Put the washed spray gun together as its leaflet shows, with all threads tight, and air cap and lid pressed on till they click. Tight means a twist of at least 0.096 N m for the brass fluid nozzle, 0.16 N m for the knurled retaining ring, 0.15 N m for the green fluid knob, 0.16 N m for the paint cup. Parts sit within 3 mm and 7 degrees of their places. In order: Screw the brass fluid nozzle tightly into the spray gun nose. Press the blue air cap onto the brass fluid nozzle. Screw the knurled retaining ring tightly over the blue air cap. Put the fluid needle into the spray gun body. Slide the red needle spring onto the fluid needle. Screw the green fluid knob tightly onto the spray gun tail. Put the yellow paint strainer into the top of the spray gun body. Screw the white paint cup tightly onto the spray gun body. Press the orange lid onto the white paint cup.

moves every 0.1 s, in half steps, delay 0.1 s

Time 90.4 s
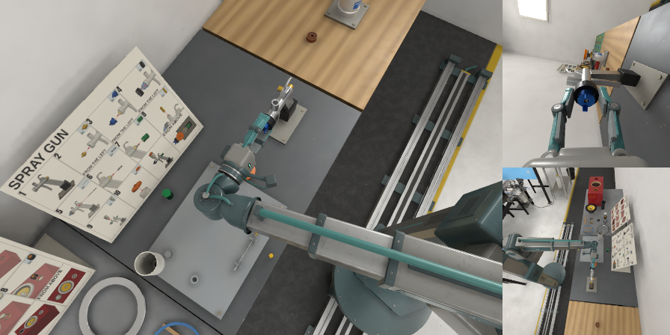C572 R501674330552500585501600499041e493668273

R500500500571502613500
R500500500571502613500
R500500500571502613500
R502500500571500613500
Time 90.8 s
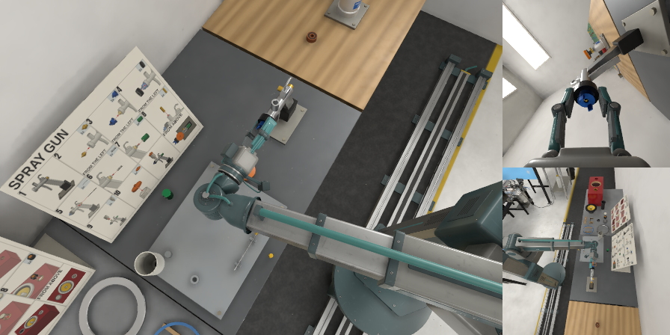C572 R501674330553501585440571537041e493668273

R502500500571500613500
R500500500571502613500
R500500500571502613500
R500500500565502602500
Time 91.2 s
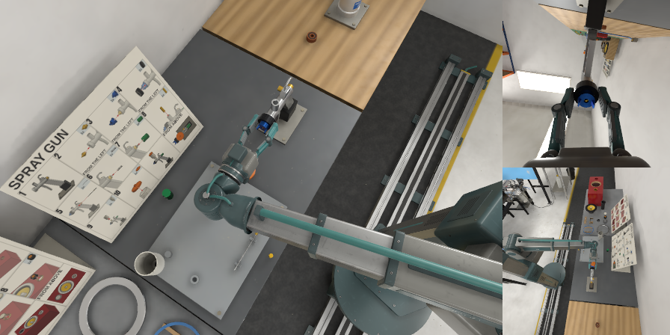C572 R501674330552501585415499552041e493668273

R500500500556502589500
R500500500546502573500
R500500500538502560500
R500500500530502547500
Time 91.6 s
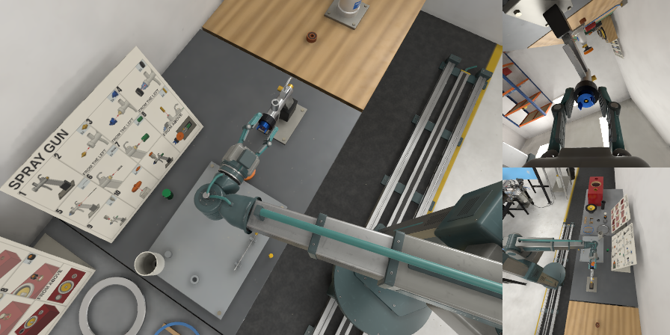C572 R501674330553500585428446544041e493668273

R500500500521500535500
R500500500513500522500
hold
hold
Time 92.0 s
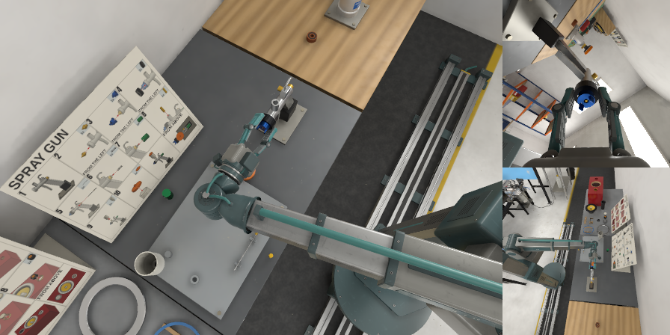C572 R501674330553500585438432539041e493668273

R500500500502500502500
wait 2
R500500500502500502515
R500500500500500502512
hold
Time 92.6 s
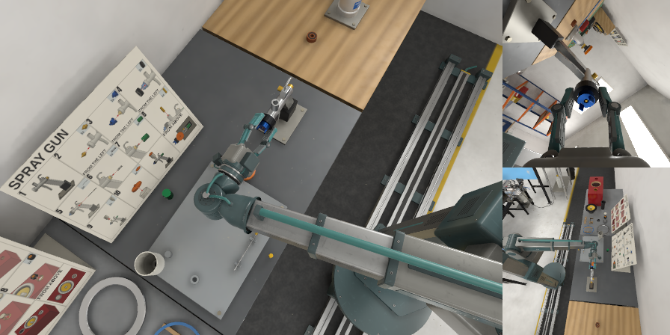C572 R501674330553500585439431538050e493668273

hold
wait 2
R497500495
R492500487
R483502473496498501500
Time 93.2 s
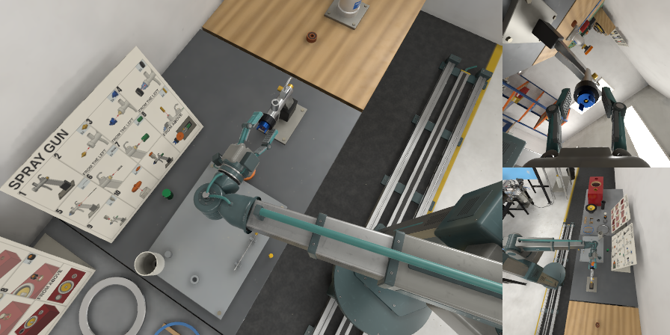C572 R500674329553501585439431538053e493668272

R475502460490498503496
R464506440477494507500
R454510425462490511491
R443518405445484515500
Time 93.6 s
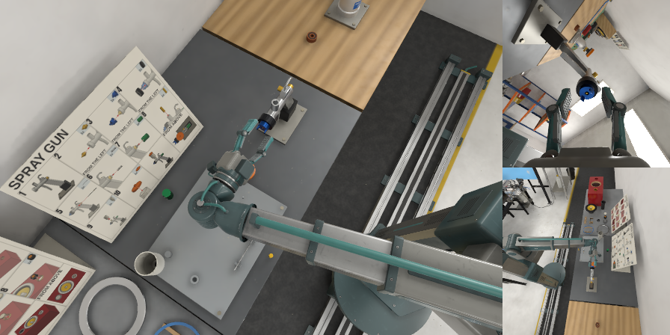C572 R496675322551509586440433543047e490663264

R436526392435480519495
R428532381430476525500
R427536375429474529495
R428538377431472531500
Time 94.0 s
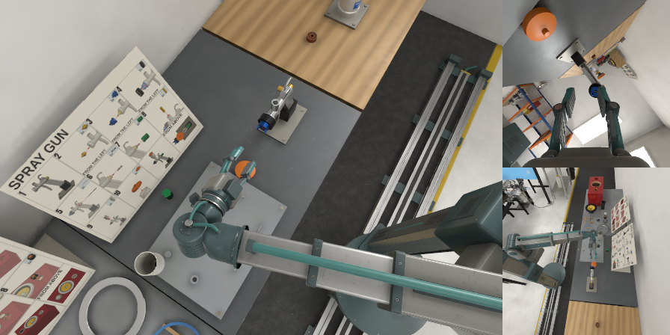C572 R484679303537546581441445559037e488648250

R432536381431472535495
R437534390432470539500
R439532399431470543494
R441532401435470544500
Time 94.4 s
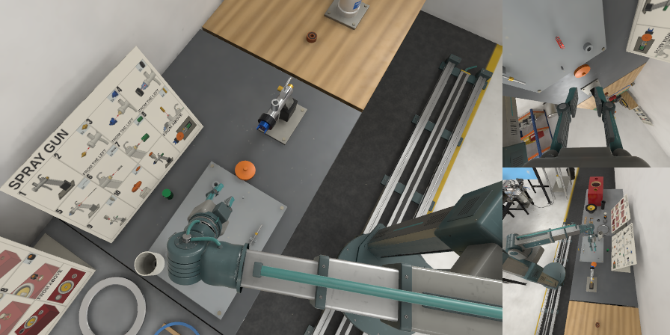C572 R473686283512580559439459568028e492638245

R441532399437472544495
R441532399444476541500
R445528403450478538497
R454524421459482531500
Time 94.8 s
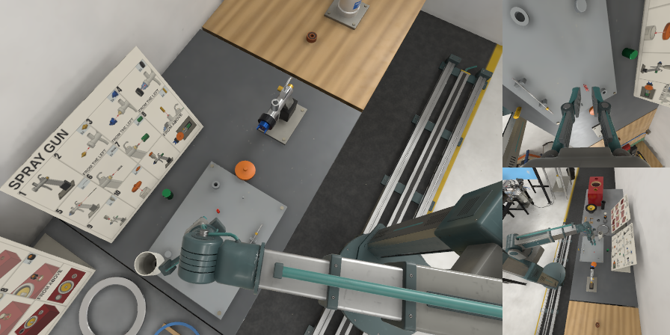C572 R463691265483595527437469571018e498636245

R466518443468488524500
R480510467477492517500
R490506484486496510500
hold
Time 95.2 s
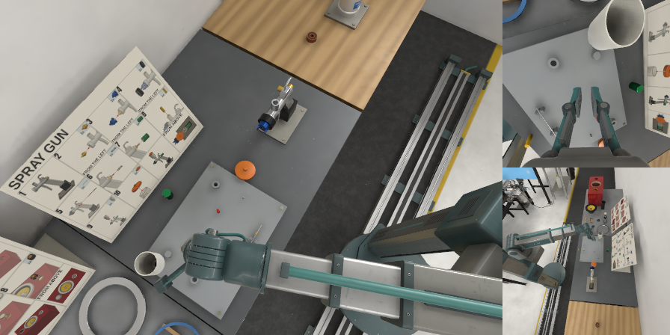C572 R457694255469595508435473571016e500639246

hold
hold
hold
B495499502
B487497505
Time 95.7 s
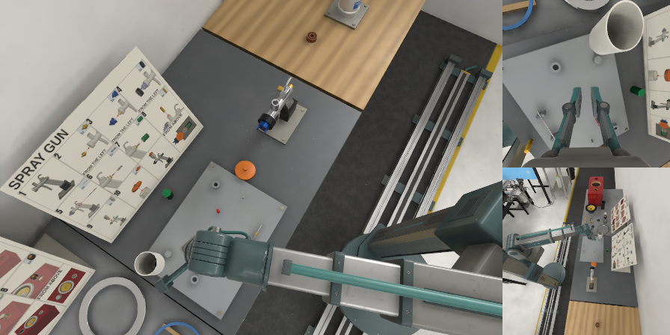C572 R457694255468594506435473571016e500639247

B477495508
B467493511
B458491515
B451490518
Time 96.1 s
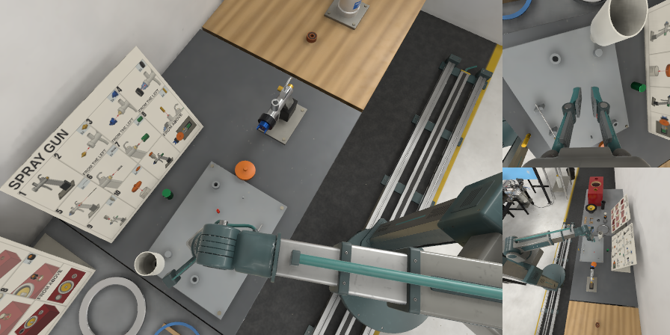C572 R463694260467594505433473569016e507639254

B445490520
B439489521
B435489522
B432490524
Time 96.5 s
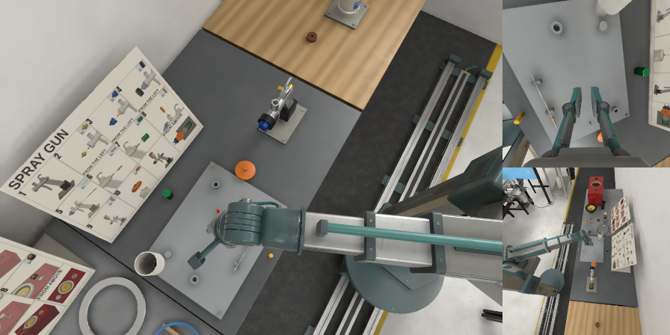C572 R474694269467594504430473566016e520639267

B431492524
B431493524
B433493523
B436495523
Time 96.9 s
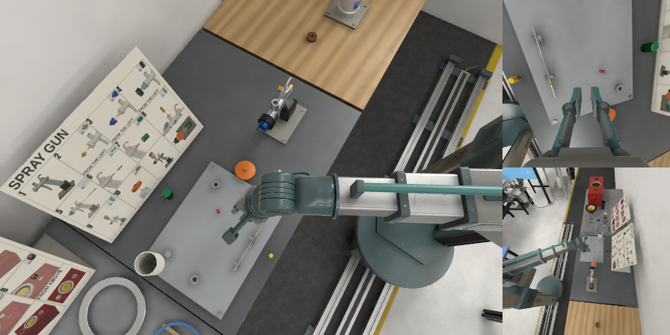C572 R490694282467594501425473560016e536639283

B441497521
B447498519
B453499516
B461500513
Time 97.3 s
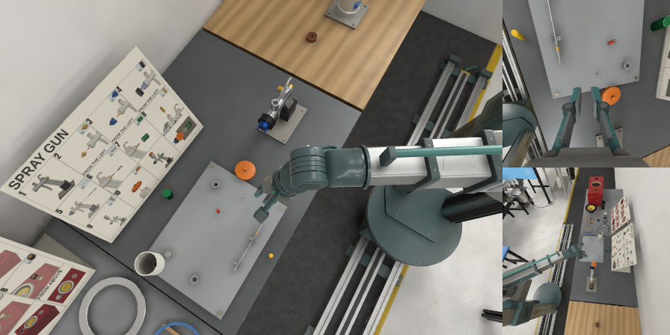C572 R504694292467594499421473556016e549639295

B470500510
B480500507
B490500504
hold
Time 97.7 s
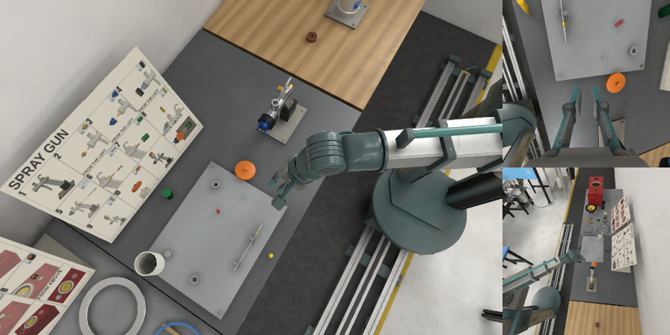C572 R510694297467594498420473554016e554639300

hold
hold
hold
hold
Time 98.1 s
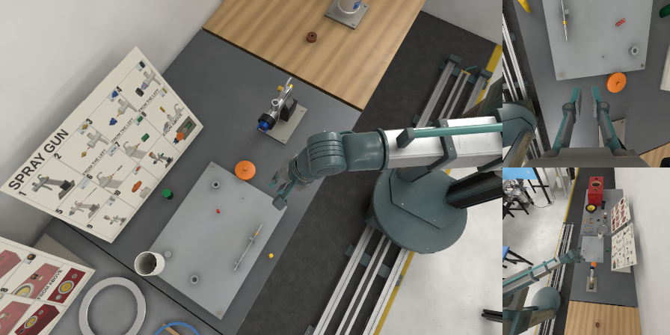C572 R510694297467594498420473554016e554639299

hold
R496502487496498499500
R491504475492498499500
R483512449488496498500
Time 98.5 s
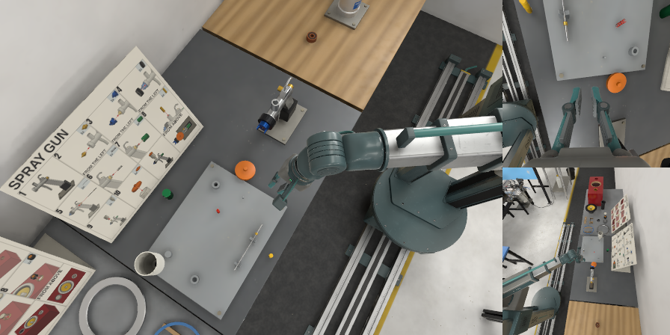C572 R510694295467594496419474553016e553639299

R477520432484494498500
R471528419480492497500
R471532421478492495500
R475532434480492495500
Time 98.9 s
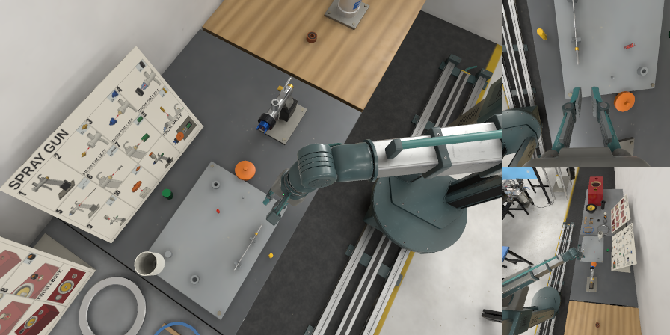C572 R505699283469594485417481553016e547643294

R480530453486494498500
R487522474490496499500
R494512487
R497506495498500500500
